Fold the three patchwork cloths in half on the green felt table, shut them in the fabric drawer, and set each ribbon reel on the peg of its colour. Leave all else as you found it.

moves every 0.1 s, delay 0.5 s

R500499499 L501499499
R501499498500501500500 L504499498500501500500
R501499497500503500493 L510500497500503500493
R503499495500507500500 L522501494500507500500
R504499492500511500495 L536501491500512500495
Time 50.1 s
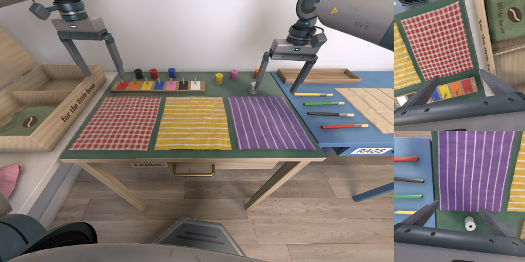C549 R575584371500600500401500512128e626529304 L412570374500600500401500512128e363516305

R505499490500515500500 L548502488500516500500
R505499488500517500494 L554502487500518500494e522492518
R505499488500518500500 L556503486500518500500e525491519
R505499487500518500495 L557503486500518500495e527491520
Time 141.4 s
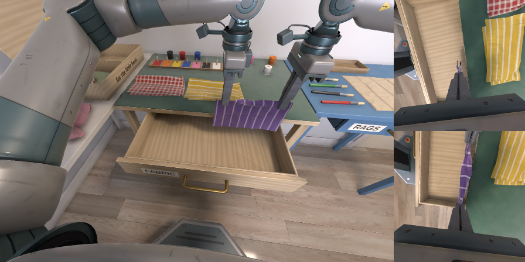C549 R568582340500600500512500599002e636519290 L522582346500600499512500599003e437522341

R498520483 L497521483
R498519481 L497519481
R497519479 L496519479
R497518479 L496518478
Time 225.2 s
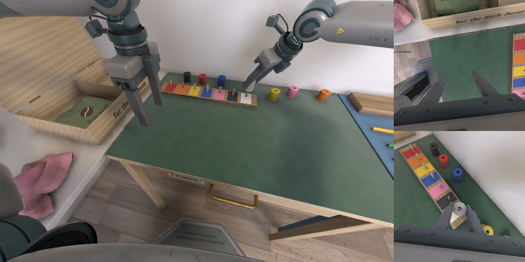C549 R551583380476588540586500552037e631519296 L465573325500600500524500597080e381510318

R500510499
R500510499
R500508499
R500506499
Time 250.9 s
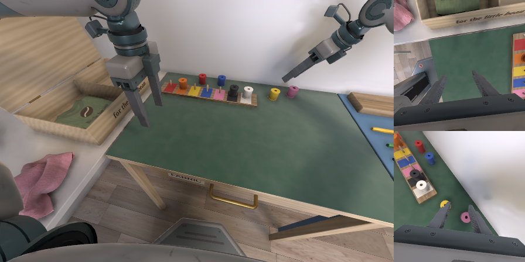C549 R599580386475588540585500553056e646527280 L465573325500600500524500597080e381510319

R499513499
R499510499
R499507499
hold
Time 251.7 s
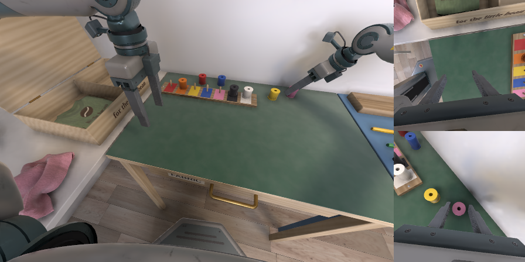C549 R603595386475588540585500552056e649534278 L465573325500600500524500597080e381510318

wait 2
R499499500
R499499500500500500496
hold
R499499499500500500496
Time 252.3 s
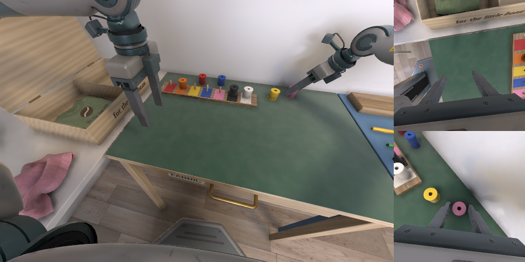C549 R603595386475588540585500552056e649534278 L465573325500600500524500597080e381510319

hold
R499499499500500499496
hold
R499498499500500500496
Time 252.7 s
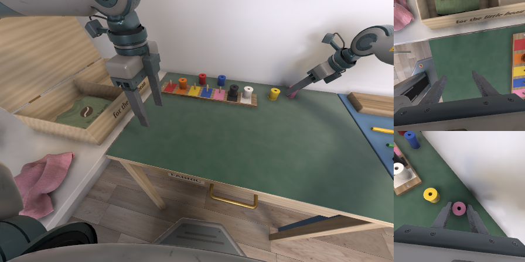C549 R603595386475588540585500552048e649534279 L465573325500600500524500597080e381510319

hold
R500498499500500500496
R500499499
hold
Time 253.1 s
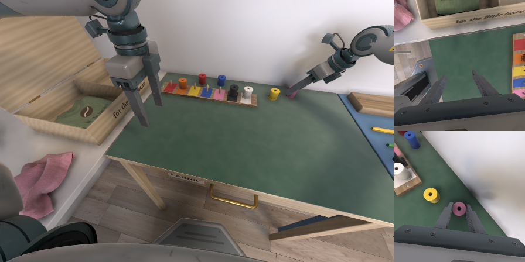C549 R603595386476588540585500552040e648534279 L465573325500600500524500597080e381510319

hold
hold
R499492499
R499484499
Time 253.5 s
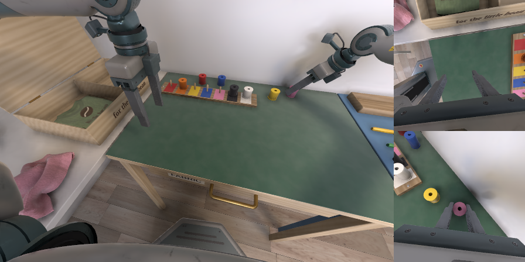C549 R603595386476588540585500552037e648534279 L465573325500600500524500597080e381510318

R499469499500499500500
R498457499500498500500
R491450499500496500500e492479504
R481452499500494500500
R466465499500493500500
R452481499500493500500
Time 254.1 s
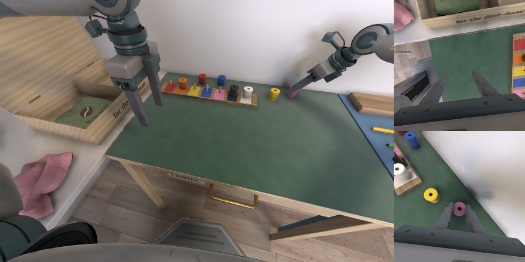C549 R603591386476588540585500552037e648532279 L465573325500600500524500597080e381510318

R444493500500494500500
R441498500500494500500
R441499499500494500500e480492523
R441499499500493500500e479491522
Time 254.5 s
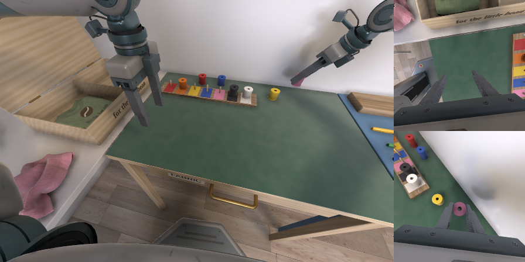C549 R600577386474588539583500556037e645526281 L465573325500600500524500597080e381510319

R440498499501493500500
R440499499500493500500
R440499499500494501500
R441499499500494501500
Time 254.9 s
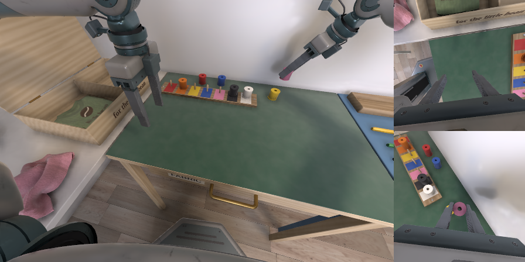C549 R582574386471589536579500562037e640523287 L465573325500600500524500597080e381510318

R441499499500494501500e471495525
R441498499501493500500e468493525
R441499499501493500500e466493525
R442499500501494500500
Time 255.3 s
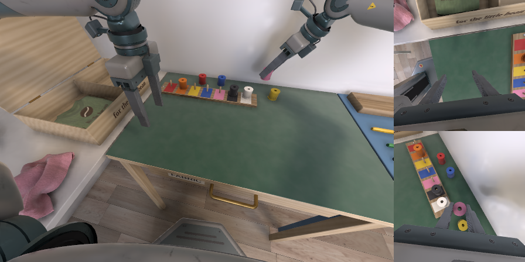C549 R559574386468589534573500569037e632520295 L465573325500600500524500597080e381510318

R447505499500495500500
R455511499500495501500
R470516499
R486517499
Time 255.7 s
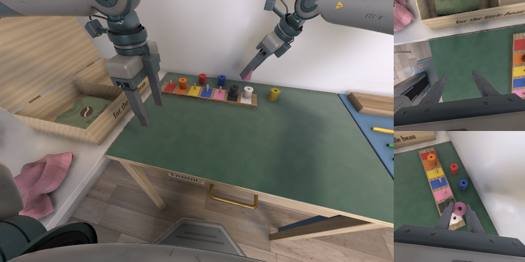C549 R539574386466588532567500574037e622517303 L465573325500600500524500597080e381510318

R496512499
R500506499500500500500
hold
hold
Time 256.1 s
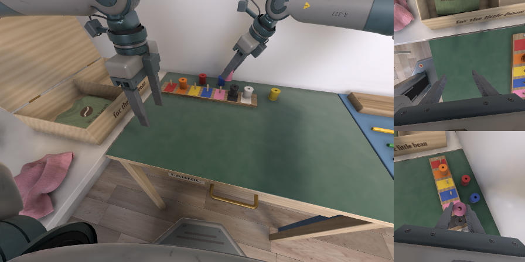C549 R524577386464588530563500578037e612518310 L466573325500600500524500597080e381510318

hold
hold
R501501499
R501504498
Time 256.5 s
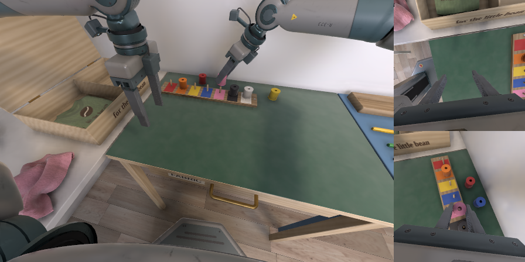C549 R522581386463588529563500578037e612519311 L465573325500600500524500597080e381510318

R501507498
R501509499
R500510499
R500510499
R500510499
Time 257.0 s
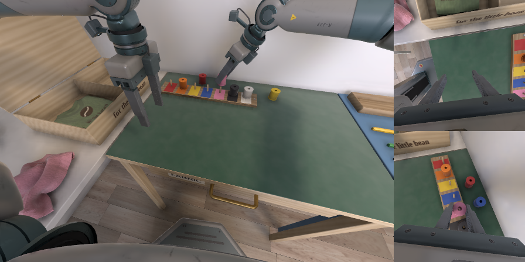C549 R522581386463588529563500578037e612520311 L465573325500600500524500597080e381510318

R500510499
R500511499
R500511499
R501510499
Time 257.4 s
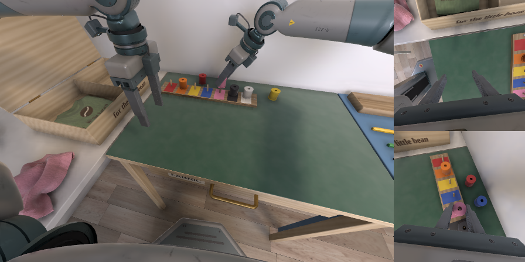C549 R522584386463588529563500578037e612521311 L465573325500600500524500597080e381510318

R501508499
R500506499
R500504499
hold
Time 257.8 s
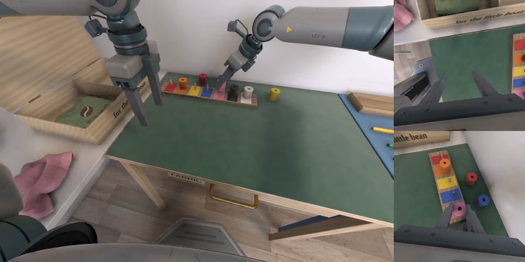C549 R522588386463588529563500578037e612523312 L465573325500600500524500597080e381510318

hold
hold
R500499499500500500513
hold
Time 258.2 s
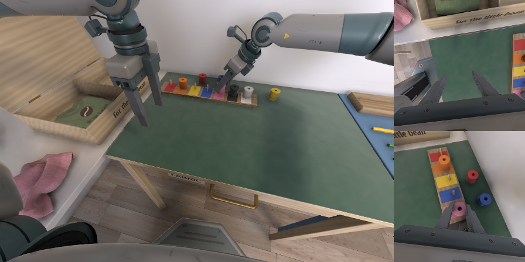C549 R522591386463588529563500578037e613525312 L465573325500600500524500597080e381510318

hold
hold
hold
hold
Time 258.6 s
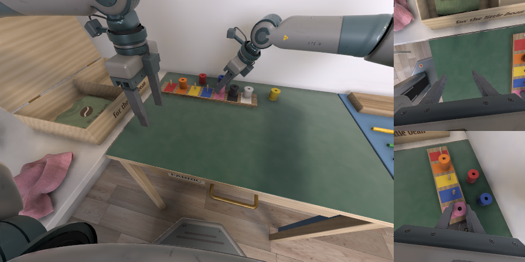C549 R523592386463588529563500578050e613525312 L465573325500600500524500597080e381510318

R500493499e498495500
R500484499
R500469499501501500500
R503459498500502500503
R516461498500505500500
R533471497500508500500
R548484495500509500500
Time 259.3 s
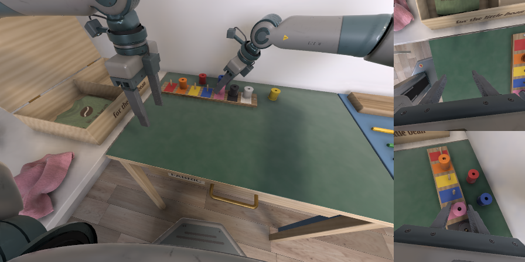C549 R522591386463588529563500578050e612523312 L465573325500600500524500597080e381510318

R556493494500509500500e533499475
R558498493500509500500e534502473
R559500494500509500503e533503473
R559500494500509500500
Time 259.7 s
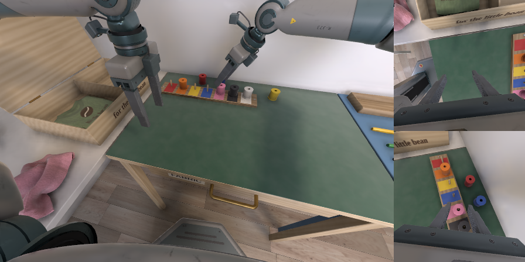C549 R527578386465588531566500575053e615518309 L465574325500600500524500597080e381510318

R560500494500509500500
R560500493500510500500
R559501493500510499500
R557505494500510499500
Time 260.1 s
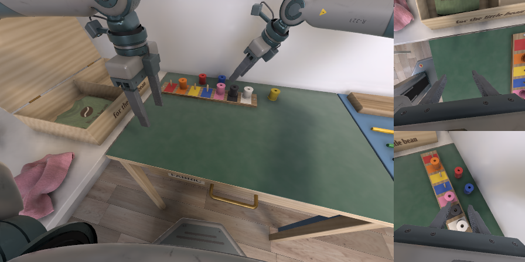C549 R543577385468588535573500568053e626518299 L465573325500600500524500597080e381510318

R553511494500509499503e521510477
R539525496e516514484
R523536497500503500500e510517493
R509537498e505517500
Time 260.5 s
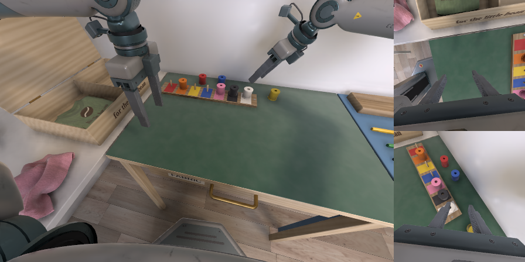C549 R563577383471588538580500560056e637520289 L465574325500600500524500597080e381510318

R502530499
R500520499
R500514499
R500510499
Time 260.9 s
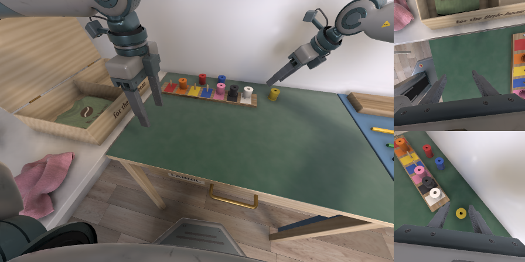C549 R580582381476588541585500552059e643525283 L465573325500600500524500597080e381510319

R500506499
R499503499
hold
hold
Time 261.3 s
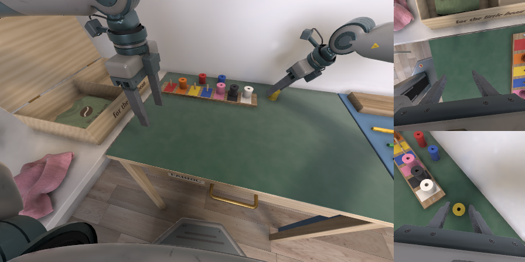C549 R581593381476588540585500552059e644528283 L465573325500600500524500597080e381510318

R499499499500500500496
hold
R500499499500500500496
hold
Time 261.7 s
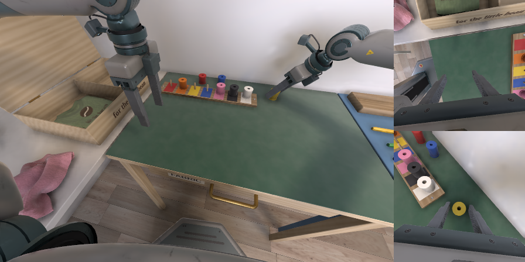C549 R581595381476588540586500552059e645529283 L465573325500600500524500597080e381510318

R500498499500500500496
hold
R499498499500500500496
hold
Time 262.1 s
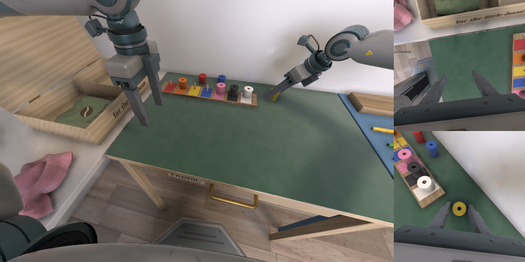C549 R581595381476588540585500552051e645529283 L465573325500600500524500597080e381510318

R499499499500500500496
hold
R500499499500500500496
hold
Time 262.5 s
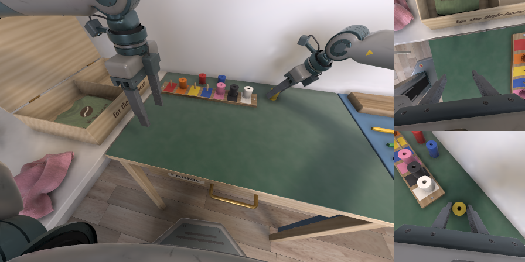C549 R581595381476588540585500552043e645529283 L465573325500600500524500597080e381510318

R500499500500500500496
hold
hold
hold
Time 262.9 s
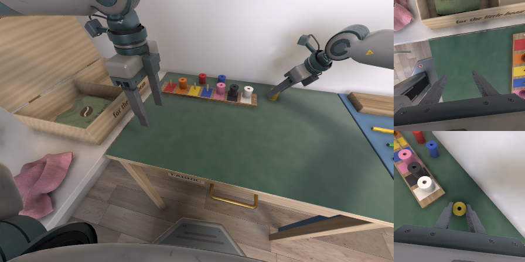C549 R581595381475588540585500552036e645529283 L465573325500600500524500597080e381510318

R500493499
R500485499
R499470499500499500500
R498458499500498500500
R492451500500496500500e491479504
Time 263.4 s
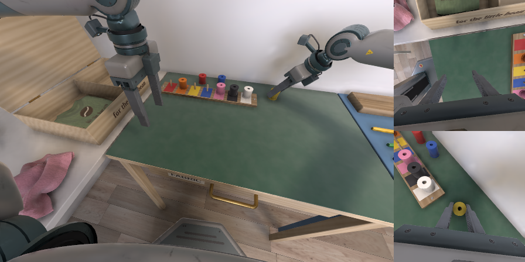C549 R581595381475588540585500552036e645529283 L465573325500600500524500597080e381510318

R483452501500495500500
R469465503500494499500
R455480505500494499500
R447492506500494500500
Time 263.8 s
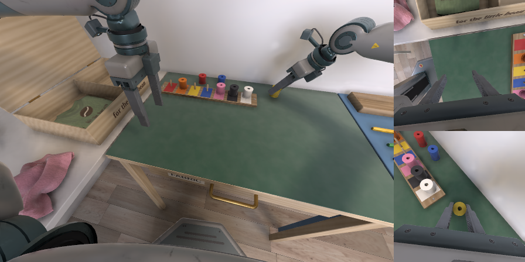C549 R581587381475588540585500553036e644526283 L465573325500600500524500597080e381510318

R444497507500494500500
R443499507501494500500e470492529
R443499507501494500500e468492529
R442499507501494501500e466492529
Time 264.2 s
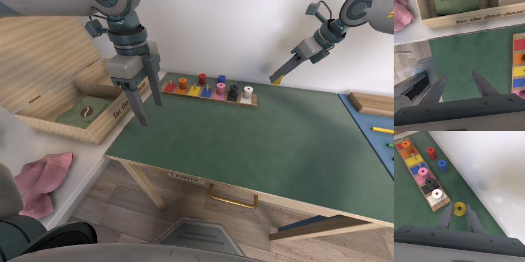C549 R573575382473588538582500558036e639520287 L465573325500600500524500597080e381510319

R442499507500495501500
R443499507500495501500
R444498507500494500500
R444498507501494500500
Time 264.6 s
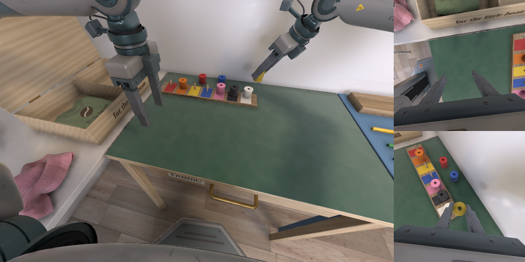C549 R554574385471588536577499563036e629517296 L465573325500600500524500597080e381510318

R443499507501494500500
R443500507501495500500
R444499507500495500500
R444498507500494501500e455500522
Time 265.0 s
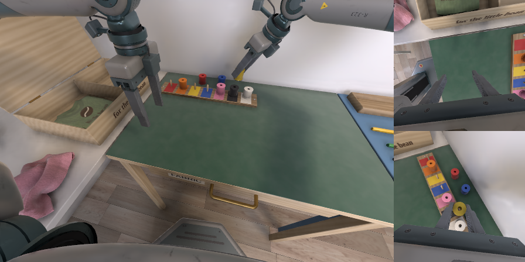C549 R532574388468589534572500569036e617515305 L465574325500600500524500597080e381510318

R444499506500494501500
R449505506501495501500
R457512505501496500500
R473517503
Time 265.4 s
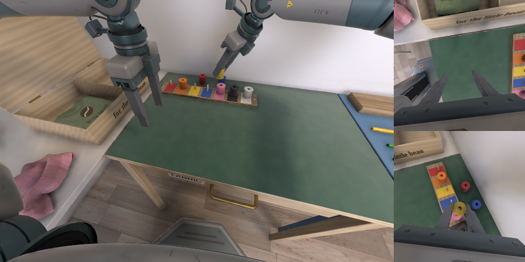C549 R513574391466589532568500573036e603515314 L465574325500600500524500597080e381510318

R487517501
R497511499
hold
hold
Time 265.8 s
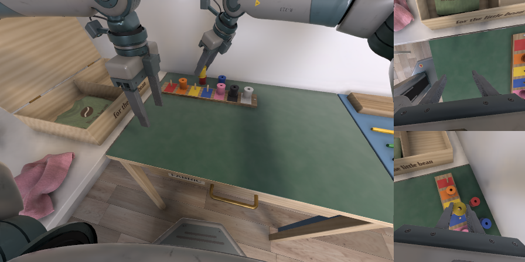C549 R498576393464588530564500577036e589515320 L466574325500600500524500597080e382510318

hold
R501499499
hold
R502499499
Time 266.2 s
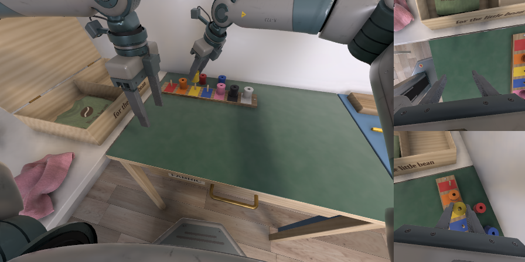C549 R494581393464588530563500578036e587518322 L465574325500600500524500597080e381510318

hold
R502499499
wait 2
R501501499
R500504499
R500507499
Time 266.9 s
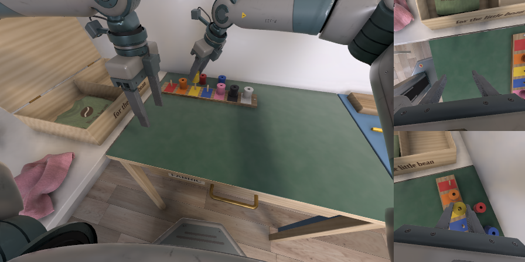C549 R495581393464588530563500578036e587518322 L465574325500600500524500597080e381510318

R500508499
R501509499
R501510499
R501511499
R501511499
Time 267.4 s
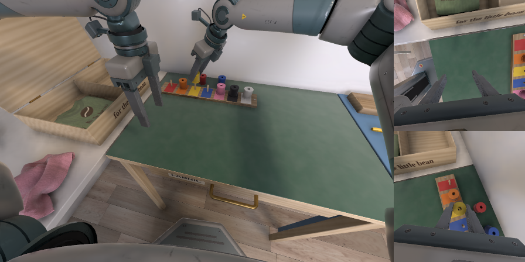C549 R495582393464588530563500578036e587519322 L465574325500600500524500597080e381510318

R501511499
R501510499
R500509499
R500507499
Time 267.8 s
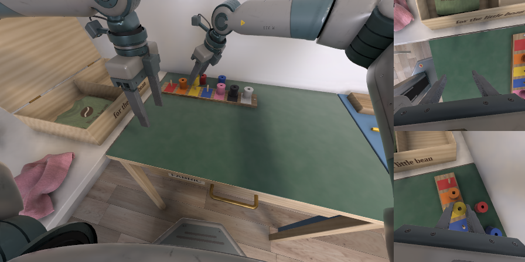C549 R495587393464588530563500578036e587521322 L465574325500600500524500597080e381510318

R500506498
R501505498
hold
hold
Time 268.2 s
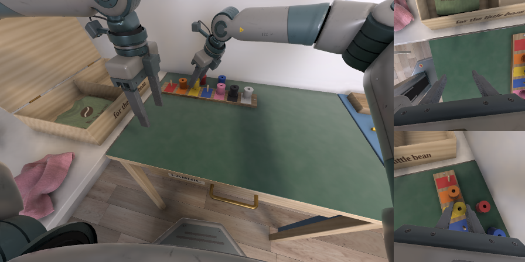C549 R495590393464588530563500578036e588523323 L465574325500600500524500597080e381510318

hold
R500499499500500500514
hold
hold
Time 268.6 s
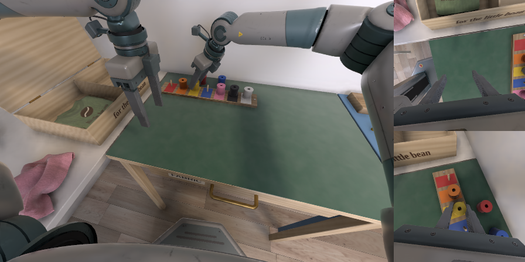C549 R495592393464588530563500578036e588524323 L465574325500600500524500597080e381510318

hold
R501499499
hold
hold
R501493499
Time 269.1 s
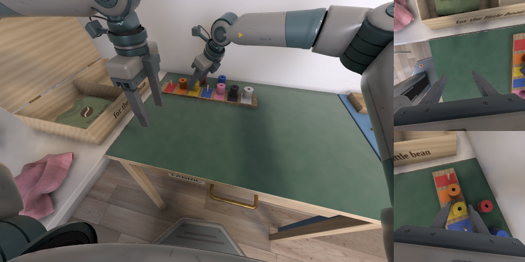C549 R495592393464588530563500578050e588524323 L465574325500600500524500597080e381510318

R501485499
R501470499
R503461500500502500503
R513460505500507500500
R526469512500511500504
R540482518500514500500e512489492
R548493522500514500500
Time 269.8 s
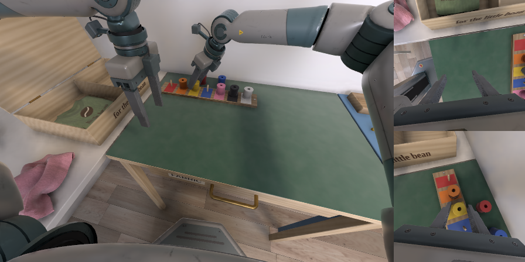C549 R495588393464588530563500578050e588522323 L465574325500600500524500597080e381510318

R552498523500514500500
R553501524500514500504
R551506522500513500500
R547514521501513500500
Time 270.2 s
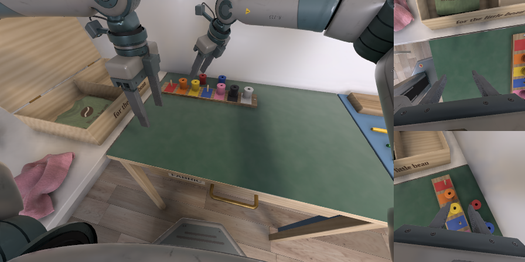C549 R502577397467588533571500571054e590516320 L466574325500600500524500597080e382510318

R534527514501509500500
R520536508
R507535502
R502528500
